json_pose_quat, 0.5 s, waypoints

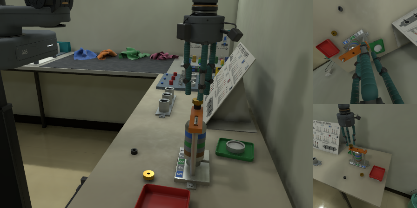R 650 3 204, 0 0 -100, -21 98 0, 44. Base. Camera 658 -694 429, -17 92 -36, 98 18 1
{"arm": {"position": [0.650, 0.003, 0.204], "rotation": [0.001, 0.103, -0.995, -0.001], "gripper": 0.044}, "base": [0.000, 0.000, 0.000]}

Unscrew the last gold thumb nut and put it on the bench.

{"arm": {"position": [0.649, 0.003, 0.186], "rotation": [0.001, -0.053, -0.999, -0.002]}}
